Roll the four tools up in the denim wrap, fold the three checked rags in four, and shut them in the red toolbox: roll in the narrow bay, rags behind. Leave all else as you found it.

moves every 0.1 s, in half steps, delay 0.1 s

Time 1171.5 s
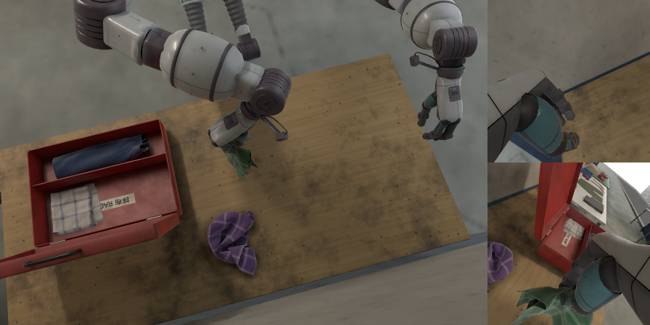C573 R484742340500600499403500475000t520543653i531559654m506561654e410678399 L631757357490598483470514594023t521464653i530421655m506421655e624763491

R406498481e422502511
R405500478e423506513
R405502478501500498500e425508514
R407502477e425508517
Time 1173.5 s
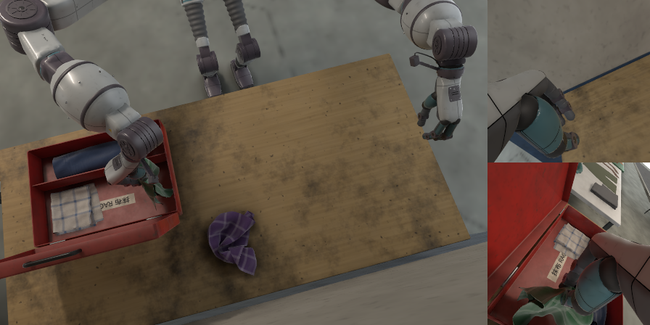C573 R414762321514599504404514476000t520543653i531559654m506561654e354697409 L631757357490598483470514594023t521464653i530421655m506421655e624763491

R457530488502500489500e470518516
R455528488501500488500
R453526487501500488500
R452524489502500489500
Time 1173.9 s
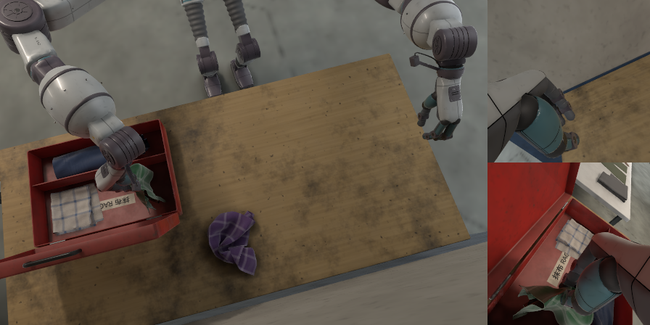C573 R406768319521598505405522476000t520543653i531559654m506561654e348701412 L631757357490598483470514594023t521464653i530421655m506421655e624763491

R451522490502500489500
R449522489502500489500
R450522488501500491500
R452522489501502491500
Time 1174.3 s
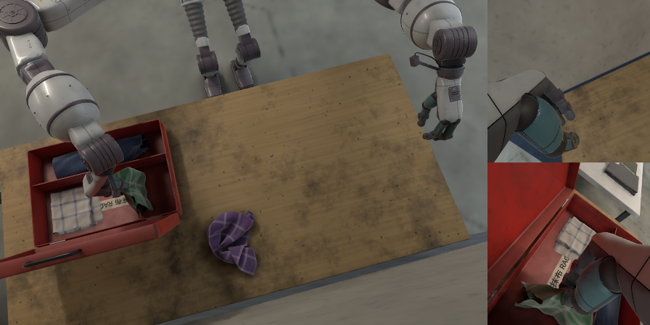C573 R395774316529595508408530476000t520543653i531559654m506561654e341707415 L631757357490598483470514594023t521464653i530421655m506421655e624763491

R455524488501500491500
R454526490501500491500
R455526491501500491500
R458526490501500491500
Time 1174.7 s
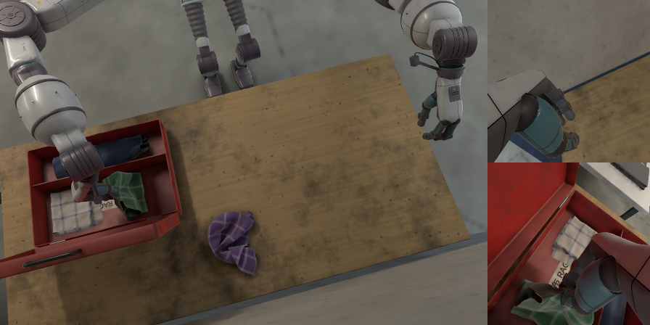C573 R387778314535593509409536477000t519543653i531559654m506561654e338711417 L631757357490598483470514594023t521464653i530421655m506421655e624763491

R458526490501500491500
R459526489501500491500
R460526492501500491500
R460528492503500492500e494508505
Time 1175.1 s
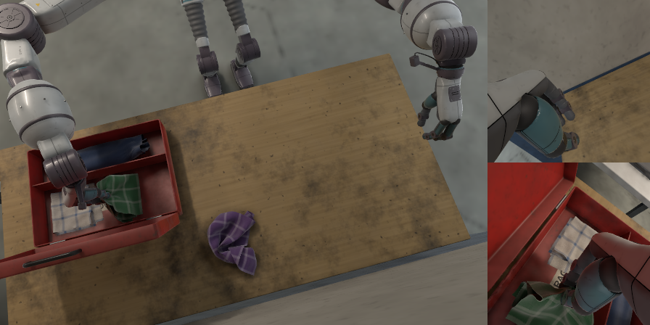C573 R379783312541591510412542477000t519543653i531559654m506561654e335715419 L631757357490598483470514594023t521464653i530421655m506421655e624763490

R460526492502502494500
R461524490501502496500
R461522490499500494500
R462522491501500496500
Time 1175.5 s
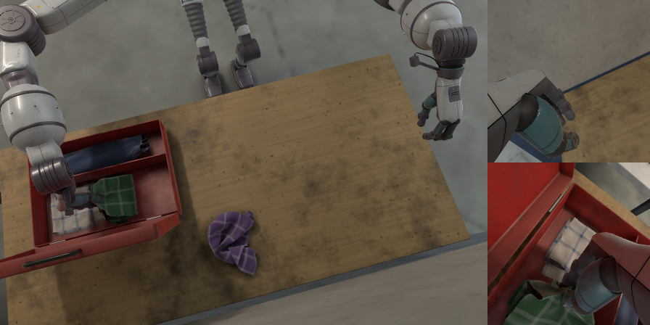C573 R371788310545589511414546479000t519543653i531559654m506561654e334717420 L631757357490598483470514594023t521464653i530421655m506421655e624764490

R461522493501500496500
R467520492
R470516494499500497500
R481512496
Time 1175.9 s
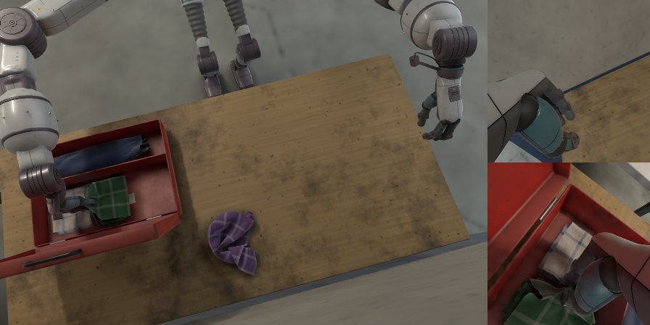C573 R364793308548587512416549479000t519543653i531559654m506561654e333720420 L631757357490598483470514594023t521464653i530421655m506421655e624764490

R487506498
R494502498
hold
hold
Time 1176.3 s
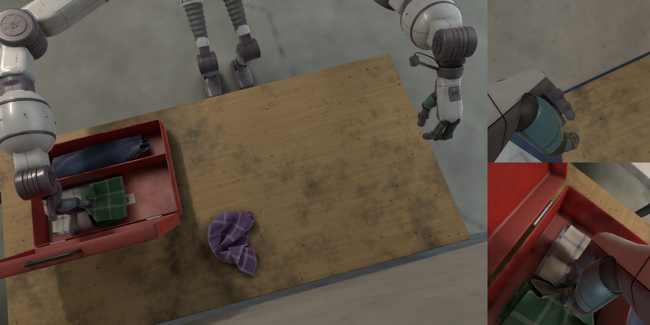C573 R361794307549587512416550479000t519543653i531559654m506561654e333721420 L631757357490598483470514594023t521464653i530421655m506421655e624764490

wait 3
R500502500t505530488i498484492m501492495
R499502502t504516494i499499498m500503498
R499502502t502499499i500514500m500513500
Rt503492500i501518500m500513500
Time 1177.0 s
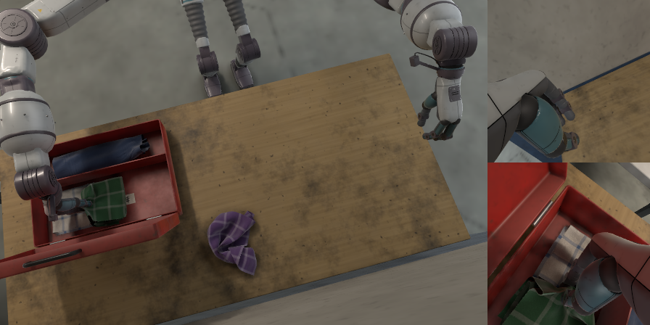C573 R361795307548587512416550479000t519544653i529562654m506562654e333721420 L631757357490598483470514594023t521464653i530421655m506421655e624764490

Rt502488501i500518500m500517501
Ri500511500m500510500
Rt500497501i500503501m500505501
hold
